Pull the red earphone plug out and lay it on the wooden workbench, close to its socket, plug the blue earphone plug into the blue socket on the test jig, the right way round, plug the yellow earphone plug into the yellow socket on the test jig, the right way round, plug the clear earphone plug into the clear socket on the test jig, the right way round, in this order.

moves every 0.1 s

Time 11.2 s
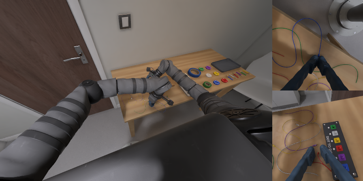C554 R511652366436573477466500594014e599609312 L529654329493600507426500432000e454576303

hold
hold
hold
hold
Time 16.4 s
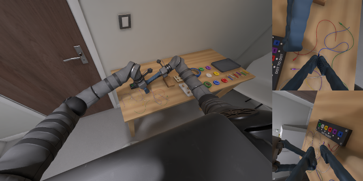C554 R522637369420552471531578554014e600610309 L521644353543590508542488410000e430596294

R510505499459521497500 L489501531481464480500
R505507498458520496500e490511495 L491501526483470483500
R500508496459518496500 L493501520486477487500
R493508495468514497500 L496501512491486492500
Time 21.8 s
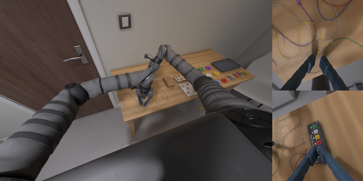C554 R515640382449582474475515596001e592594328 L512649327497599490595500469012e437580302

R501511501508489499500
hold
hold
hold
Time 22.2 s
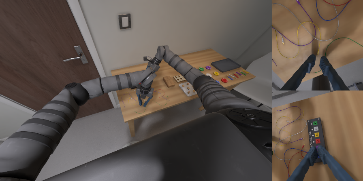C554 R515643382452584475466509594001e591594328 L512649327497599490595500468012e437579302

hold
R499501500 L500500500500500500496
R499502500
R499503500
R500504500
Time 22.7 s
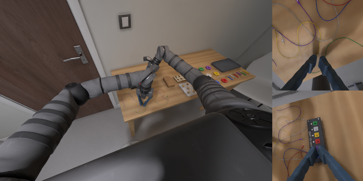C554 R515643382452584475466509594001e591594328 L512649327497599490595500468006e437579302

R500504500
R500504500
R500505500
R500507500
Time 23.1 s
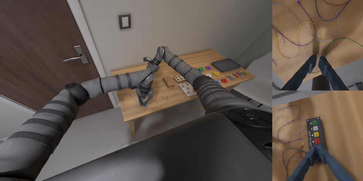C554 R515644382452584475466509594001e591594328 L512649327497599490595500468006e437579302

R500509499
R500510499
R500510499
L500501500
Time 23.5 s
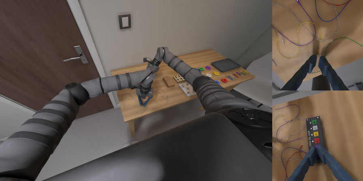C554 R515646382452584475466509594001e591595328 L512649327497599490595500468006e437579302

R500504499 L500506501
R500501500 L499511501
R500500500 L499513501
L499513501
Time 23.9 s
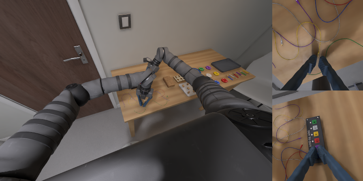C554 R515646382452584475466509594001e591595328 L512651327497599489595500468006e438581302

L500511500
R500501500 L500509500
hold
hold
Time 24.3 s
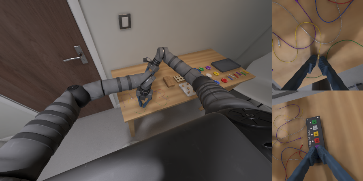C554 R515646382452584475466509594001e591595328 L512654327497599490595500468006e438582301

hold
R500501500500500500510 L500503500500500500495
R500501500500500500508
hold
hold
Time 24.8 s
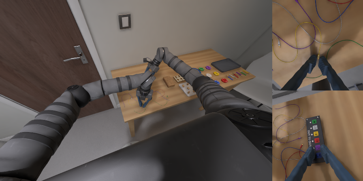C554 R515646382452584475466509594016e591595328 L512654327497599490595500468000e438582301

hold
R500500500 L500502500
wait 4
R504490501 L500495500501500499500
R507479503499501500500e504493502 L500487501503499496500
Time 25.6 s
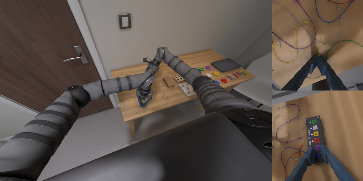C554 R515646382452584475466509594014e591595328 L512654327497599490595500468000e438582301

R511466505495505500500 L499479505506498492500
R512459505488511500500 L498475510510497487500
R509463499479517500500 L495477517512496484500
R504472490472522499500 L494481522514496482500
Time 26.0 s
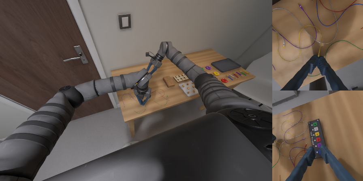C554 R518635384450582472475518595014e592591330 L512648330508600498595492470000e429583300

R497486480467525498500 L492487527514496481500
R493497474465526496500 L491491529514496480500e456519480
R489505469463525495500 L490495530514496480500e458522477
R487508468462524494500 L489497531514495480500
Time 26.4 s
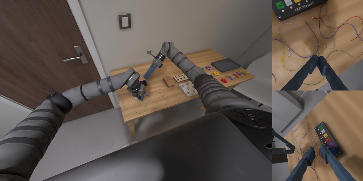C554 R517632377443571459501550586014e591593329 L509644338527595514593477472000e416588294

R487510468461523493500 L489499531514495480500
R487511468461521491500 L489500530514496480500
R486511469460519490500 L491500526512497483500
R485511469460518489500e486524489 L492500520509497487500
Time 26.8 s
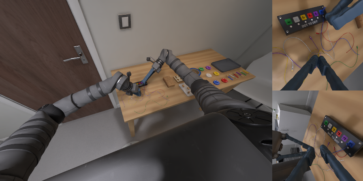C554 R513635367437557447524579556014e589600326 L506644347545585528588463472000e406598285

R485511470459516488500e484524489 L495500512506498492500
R484511471461514487500
R484510475469510490500
R485509479479507493500 L500500501
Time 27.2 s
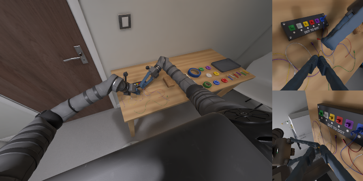C554 R508639358434541437541590516014e584607323 L505644350550580533586458471000e404601281

R489506486
R494504492495502498500
hold
hold
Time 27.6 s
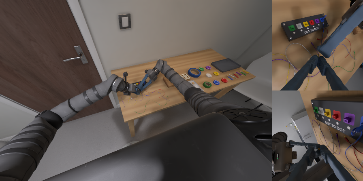C554 R506640355433537436545589506014e583609321 L505644350550580533586458471000e404602281

R500500500
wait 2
R497501500
R494503500
R491504501
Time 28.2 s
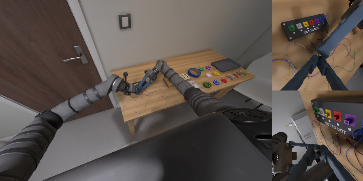C554 R505640355433537436545589505014e583610321 L505644350550580533586458471000e404601281

R491505501
R493506501
R495506501
hold
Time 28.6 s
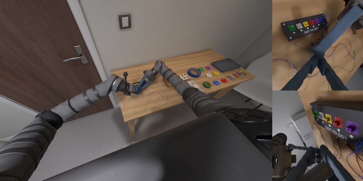C554 R503642355433537435545589505014e580610321 L505644350550580533586458471000e404601281

hold
R500501500
hold
hold
R500500500500500500486
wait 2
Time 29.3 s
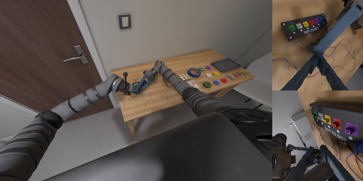C554 R503643355433537436545589505014e580610321 L505644350550580533586458471000e404601281

hold
hold
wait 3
L500500500500500500510
L500500500500500500506
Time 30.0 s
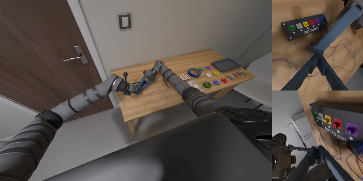C554 R502643355433537436545589506001e580610321 L505644350550580533586458471000e404601281

hold
hold
hold
hold
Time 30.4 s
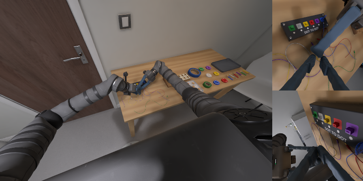C554 R503643355433537436545589505001e580610321 L505644350550580533586458471012e404601281

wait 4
R500499505504499501500 L497497496499500502500
R501497509509497503500 L493494492497500504500
R501495514518494506500 L489491488493501509500
R500495517526491509500 L486491486489501514500
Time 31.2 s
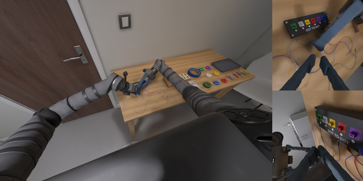C554 R503642358434542437541590516001e580609322 L503643348546584529588462473012e403599283

R499495518531488511500 L484491484486501517500
R498494519534486511500 L482493484485501519500
R498494519535485511500 L479495485484501520500
R497493519536484510500 L478498486484502520500
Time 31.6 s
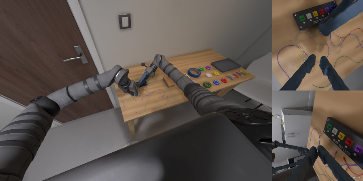C554 R502640363437555445525582552001e582605325 L497641343529594515594475476012e406587291

R497494519535482509500e504491505 L478503487484502520500
R497494519535481508500 L480508489484502520500
R497494519534480507500 L484514491484502520500
R496494519534479507500 L488518493484501519500
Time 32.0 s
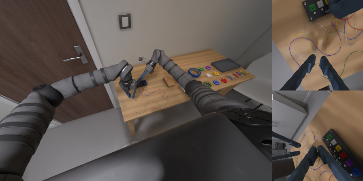C554 R501638369441568456505558581001e583602327 L492643340509600498597491477012e412577298

R496497519533478505500 L493520496488501515500
R496499520532477504500 L496519498
R497505518532476503500 L498514499497500505500
R497510515530476502500
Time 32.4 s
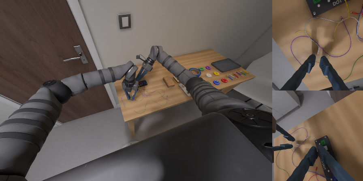C554 R500638375447578467481527594001e583598329 L490649339498599490597499477012e421574301

R499514509524480501500 L500504500
R499515506516486501500
R500511503509492500500
R500507501
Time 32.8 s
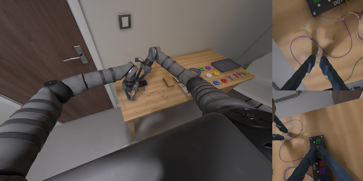C554 R500642377451583473466510594001e584597330 L490649339498599490597500477012e421575301

R500503500502499500500
hold
hold
hold
R500502500 L500500500500500500496
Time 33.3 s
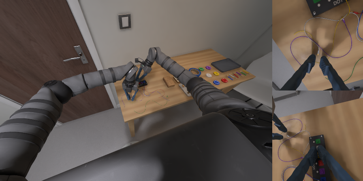C554 R500643377451584474466509594001e584598329 L490649339498599490597500477012e421575301

R500503500
R500504500
R500504500
R500504500
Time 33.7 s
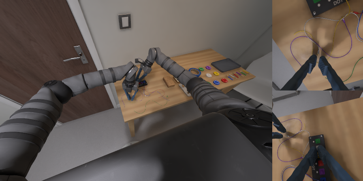C554 R500644377451583474466509594001e584598329 L490649339498599490597500477006e421575301

R500504500
R500505500
R500507500
R500509500
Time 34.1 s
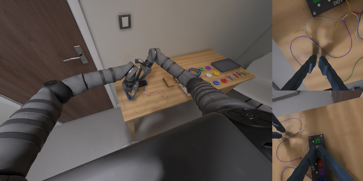C554 R500644377451583474466509594001e584598329 L490649339498599490597500477006e421575301

R500510500
R500510499
L500501500
R500504499 L500505501
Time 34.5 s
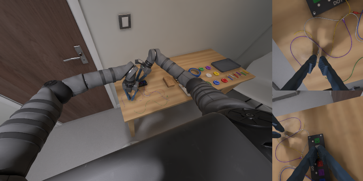C554 R499646377451583474466509594001e584599329 L490649339498599490597500477006e421575301

R500502499 L500510502
R500501499 L500512502
R500500499 L500513501
R500501499 L500511500
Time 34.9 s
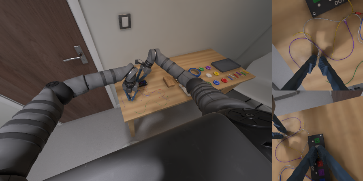C554 R499646377451584475466509594001e584599329 L490652339498599490597500477006e422576301

L500509500
R500502500
hold
hold
hold
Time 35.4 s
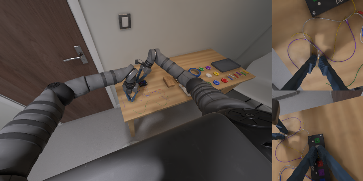C554 R500646377451583474466509594001e584598329 L490654339498599490597500477006e422577301

R500502500500500500510 L500502500500500500495
R500502500500500500508
hold
hold
hold
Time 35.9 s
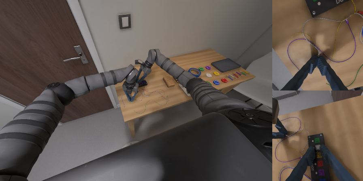C554 R500646377451583474466509594014e584599329 L490654339498599490597500477000e422577300

hold
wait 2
R503490501 L500496500501500498500
R506480503499501500500 L500490501503500496500
R511467505495504500500 L501486502508500491500
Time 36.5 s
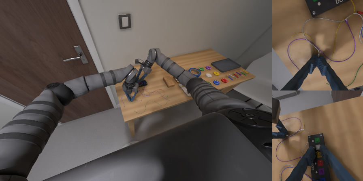C554 R500644377451583474466509594014e584598329 L490653339499600491597499477000e421577300

R512461505490509500500e504485507 L501485502513500487500e462514484
R510463500483516499500e502490505 L502485502516500483500
R505470491476521498500 L501486503518500481500
R498483480471525497500 L501485504519500481500
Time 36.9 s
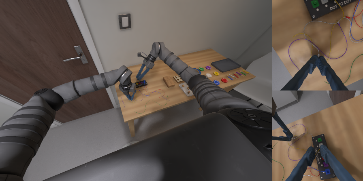C554 R503633377448580470479523595014e586594331 L491649340514599506596488476000e409582295

R492494472468526496500 L500486505519500481500
R488503468466525495500 L499487505519499481500
R486506467466524494500 L497489507519499480500
R485509466465523493500 L495493508520499480500
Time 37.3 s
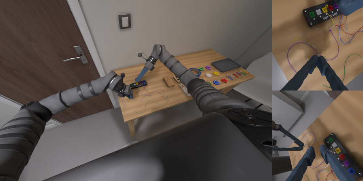C554 R500632369442570459506554584014e585600327 L490645342533591525593474473000e397591284

R485510466465523492500 L493497508519500481500
R485511466464522491500 L494500507517500484500
R484511467464520490500e487528481 L495501506513500488500
R484511468463519489500e484527482 L497501504508500492500
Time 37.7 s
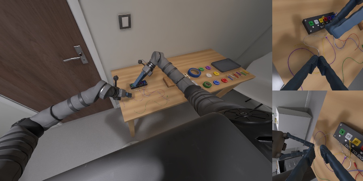C554 R496635358437559449529579555014e582608322 L489644344548578540587463467000e389601270

R482512470464517489500
R483511475472513491500 L499500500502500498500
R485510480481508493500 L500500500
R489507487
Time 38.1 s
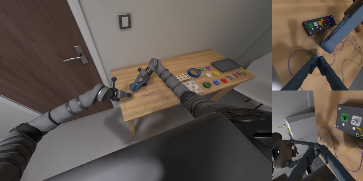C554 R491639350434548442544587522014e578615317 L488644344551574543586462466000e388603267

R494504493
hold
hold
hold
hold
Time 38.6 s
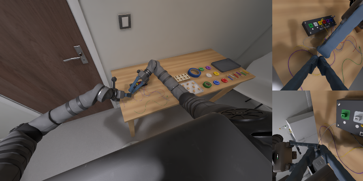C554 R489640348434547441546587518014e577616316 L488644344551574544586462466000e388603267

R497502500
R494503501
R491505502
R491505502
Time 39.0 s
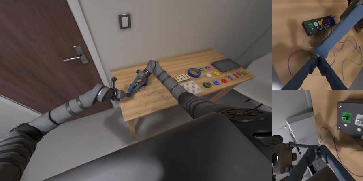C554 R488641349434547441546587518014e575616317 L488644344551574544586462466000e388603267

R493506502
R495506501
hold
hold
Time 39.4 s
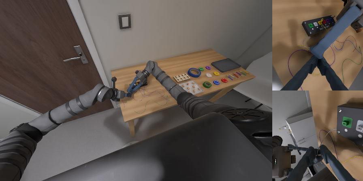C554 R486642349434547441546587518014e574616317 L488644344551574544586462466000e388603267

hold
hold
R500500500500501500486
hold
hold
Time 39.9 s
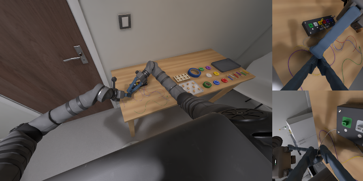C554 R486642349434547441546587518014e574617317 L488644344551574544586462466000e388603267

hold
hold
hold
hold
